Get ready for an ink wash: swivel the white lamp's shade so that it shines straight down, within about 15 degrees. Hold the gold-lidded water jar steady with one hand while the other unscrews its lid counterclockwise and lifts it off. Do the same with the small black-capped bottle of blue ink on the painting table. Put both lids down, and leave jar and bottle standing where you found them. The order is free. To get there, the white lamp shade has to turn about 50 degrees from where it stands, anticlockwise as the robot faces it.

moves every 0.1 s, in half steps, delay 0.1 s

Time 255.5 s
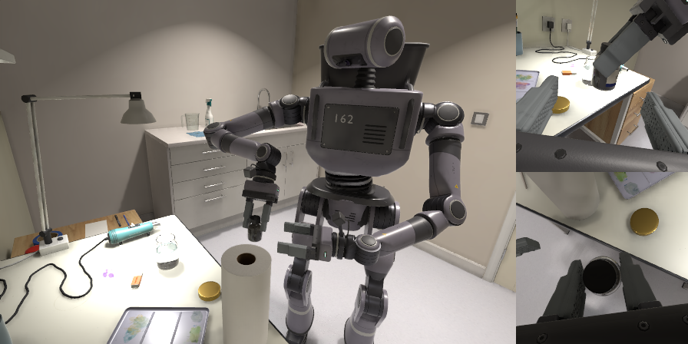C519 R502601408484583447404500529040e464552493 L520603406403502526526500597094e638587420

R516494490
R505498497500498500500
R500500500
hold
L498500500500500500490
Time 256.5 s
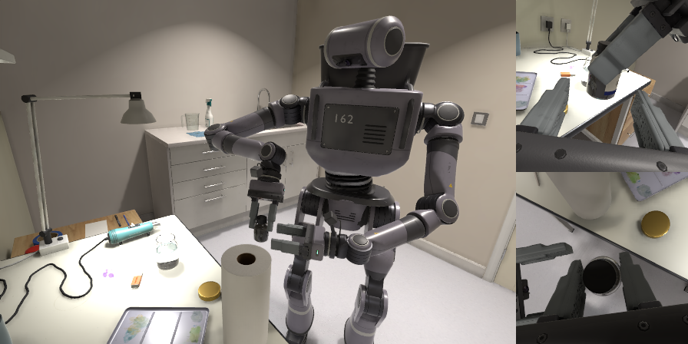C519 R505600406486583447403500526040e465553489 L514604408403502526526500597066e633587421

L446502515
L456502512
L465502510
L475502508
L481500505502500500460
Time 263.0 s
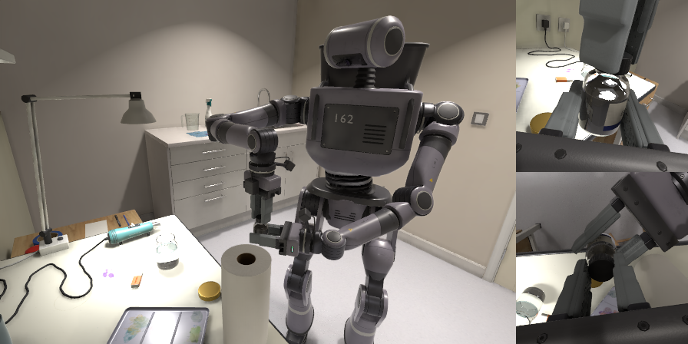C519 R505593408500600500576500435028e470541471 L500604411403502525525500597043e617582425

R502500500500392498500
R502500500500392500500
R502498500500398500500
R502490500498434500500
R502484500498472500500
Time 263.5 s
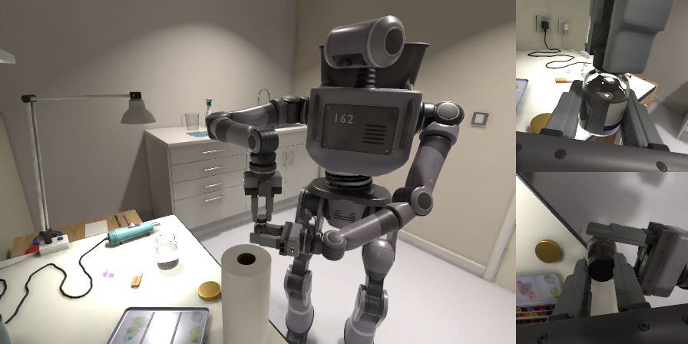C519 R505593408500600501598500521028e470539470 L500604411403502526526500597043e617582425

hold
hold
hold
R498484500502510500500
R492470502502520500500
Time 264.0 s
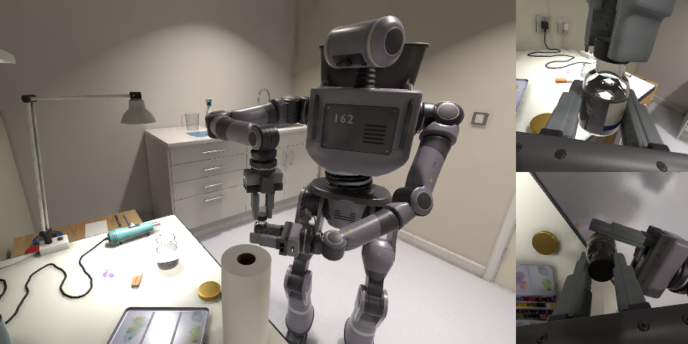C519 R506591408500600500597500526028e469538470 L500604411403502526526500597043e617582425

R468468505500540500500
R443478509500560500500
R421492512500576500500
R412504512500586500500
R416524511500590500500
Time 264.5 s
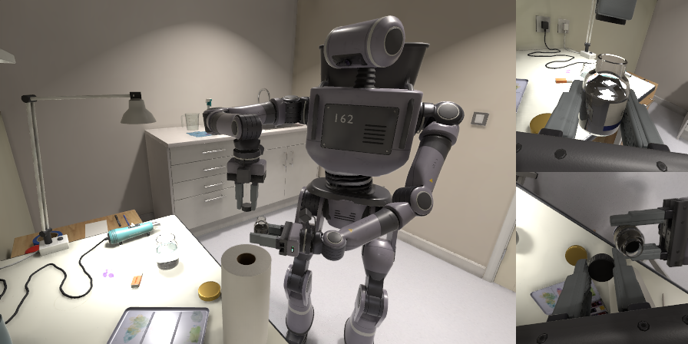C519 R493585410500600500597500478028e466536475 L500604411403502526526500597043e617582425

R426542509500590500500
R440566508502590500500
R448580506502590500500
R454590505500590500500
R456592504500590500500
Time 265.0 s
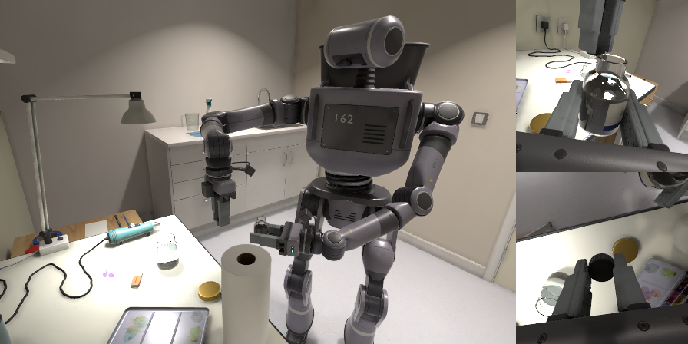C519 R476600412500600501551500414028e464540483 L500604411403502526526500597043e617582425

R456592506500590500500
R458592504500590500500
R460590503500588500500
R462586503502580500500
R472578502500564500500
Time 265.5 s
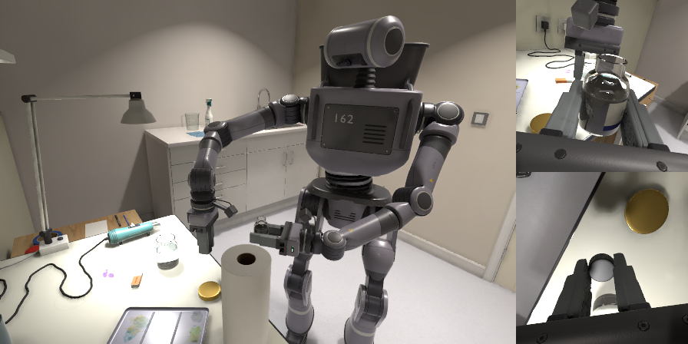C519 R465624414500600500474500403028e466549484 L500604411403502526526500597043e617582425

R482568502500546502500
R492558500500530502500
R496548499500520500500
R498536500500512500500
R500522500500506500517
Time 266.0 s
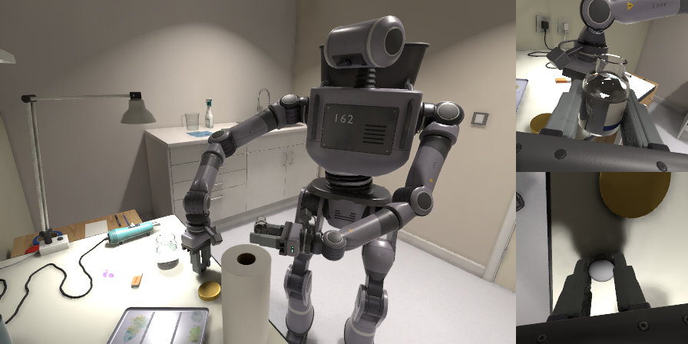C519 R461640414500600500444500417028e470557480 L500604411403502526526500597043e617582425

R500512500500502500500
hold
R500502500
hold
hold
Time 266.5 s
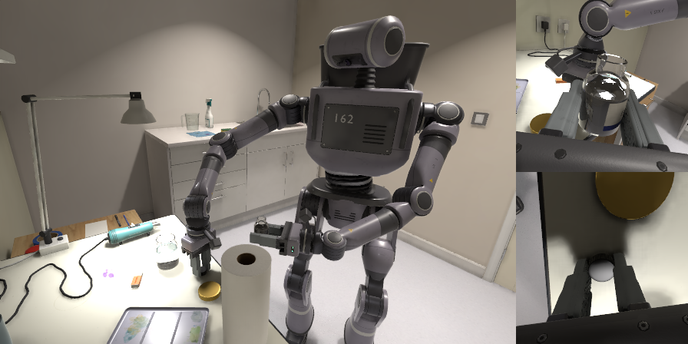C519 R461642414500600500442500418028e471558479 L500604411403502526526500597043e617582425

hold
hold
hold
hold
R500484500498504500500
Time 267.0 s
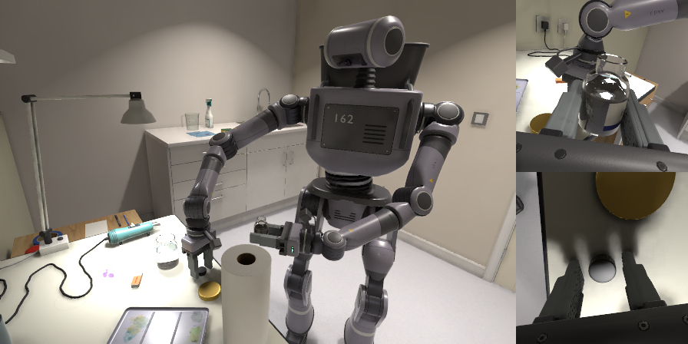C519 R461642414500600500442500418045e471558479 L500604411403502526526500597043e617582425

R502464500496508501504
R509440502494514501500
R520426506490520500500
R542418515485532497500
R564418520481542496505
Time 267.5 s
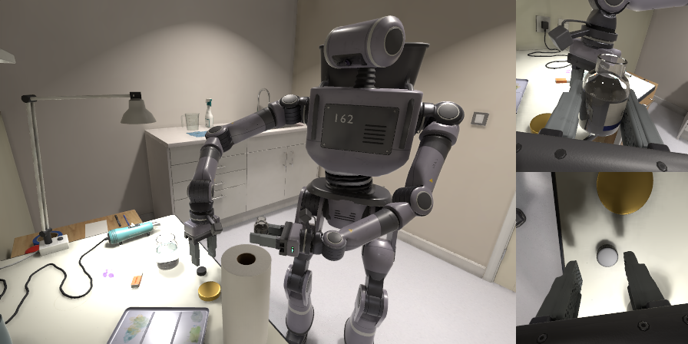C519 R464630415499600494433495426049e467554485 L500604411403502526526500597043e617582425

R578422525478546495500
R580424525478548493503
R580426526478548493500
R580426526478548495500e490474535
R580426526478548495500
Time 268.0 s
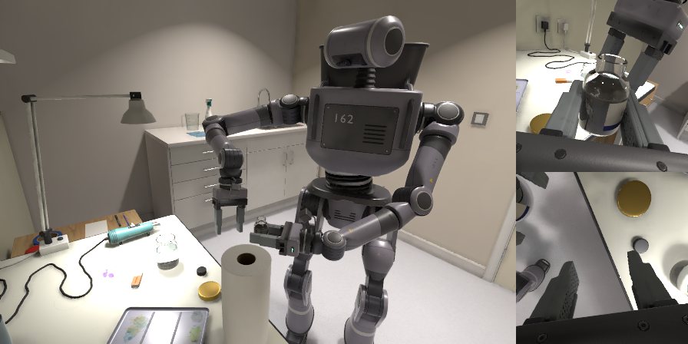C519 R484609421497596474409487462057e461547501 L500604411403502526526500597043e616582425

R579426521476548493504
R574424501475550491500
R568426476473550488500
R553444445474546486500
R534470426476540487500
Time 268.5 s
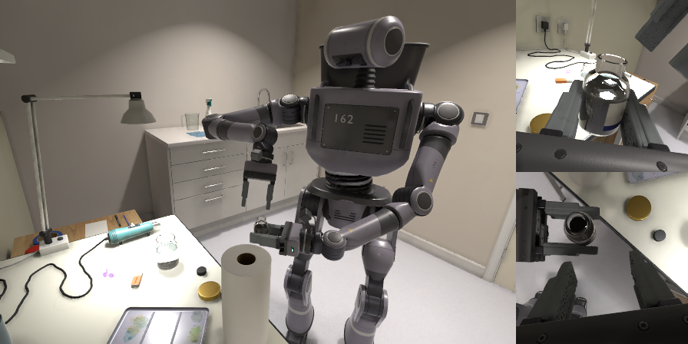C519 R503589420489588455401491507061e460545500 L500604411403502526526500597043e617582425

R515510433483528490500
R504544454490516492500
R498556474495508495500
R496548482
R497536488498502500500
